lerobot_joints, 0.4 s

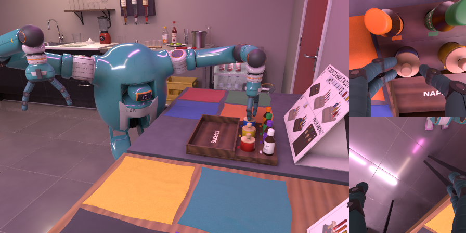R joints 127 119 -74 128 118 -102 -50, 328 -380 192, 0 0 -100, 0 100 0, 126, tips 0 -75 146, 12 74 147, -12 74 147. L joints 91 89 -55 97 -83 95 -16, 509 387 82, -1 0 -100, 67 -74 -1, 35, tips 0 27 145, 12 -26 146, -12 -25 146. Torso joints 377. Base. Camera 1298 -259 485, -86 33 -38, 37 93 -2
{"right_j1.pos": 126.6, "right_j2.pos": 119.3, "right_j3.pos": -74.0, "right_j4.pos": 128.0, "right_j5.pos": 117.9, "right_j6.pos": -102.4, "right_j7.pos": -49.9, "right_grip.pos": 100, "right_thumb_x.pos": 0.0, "right_thumb_y.pos": -74.9, "right_thumb_z.pos": 145.6, "right_index_x.pos": 11.5, "right_index_y.pos": 73.6, "right_index_z.pos": 146.7, "right_middle_x.pos": -11.5, "right_middle_y.pos": 73.6, "right_middle_z.pos": 146.7, "left_j1.pos": 91.3, "left_j2.pos": 89.4, "left_j3.pos": -55.1, "left_j4.pos": 97.2, "left_j5.pos": -82.6, "left_j6.pos": 94.7, "left_j7.pos": -16.1, "left_grip.pos": 28, "left_thumb_x.pos": 0.0, "left_thumb_y.pos": 26.7, "left_thumb_z.pos": 145.4, "left_index_x.pos": 11.5, "left_index_y.pos": -25.6, "left_index_z.pos": 146.2, "left_middle_x.pos": -11.5, "left_middle_y.pos": -25.4, "left_middle_z.pos": 146.2, "t1.pos": 377.1, "forward.pos": 0.0, "left.pos": 0.0, "turn_left.pos": 0.0}

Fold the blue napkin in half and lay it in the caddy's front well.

{"right_j1.pos": 126.5, "right_j2.pos": 116.4, "right_j3.pos": -73.1, "right_j4.pos": 130.4, "right_j5.pos": 118.9, "right_j6.pos": -100.9, "right_j7.pos": -50.1, "right_grip.pos": 86, "right_thumb_x.pos": 0.0, "right_thumb_y.pos": -62.6, "right_thumb_z.pos": 145.6, "right_index_x.pos": 11.5, "right_index_y.pos": 61.3, "right_index_z.pos": 146.8, "right_middle_x.pos": -11.5, "right_middle_y.pos": 61.3, "right_middle_z.pos": 146.8, "left_j1.pos": 93.2, "left_j2.pos": 89.6, "left_j3.pos": -54.1, "left_j4.pos": 96.6, "left_j5.pos": -81.6, "left_j6.pos": 97.4, "left_j7.pos": -16.2, "left_grip.pos": 36, "left_thumb_x.pos": 0.0, "left_thumb_y.pos": 31.9, "left_thumb_z.pos": 145.4, "left_index_x.pos": 11.5, "left_index_y.pos": -30.7, "left_index_z.pos": 146.2, "left_middle_x.pos": -11.5, "left_middle_y.pos": -31.4, "left_middle_z.pos": 146.2, "t1.pos": 377.1, "forward.pos": 0.0, "left.pos": 0.0, "turn_left.pos": 0.0}
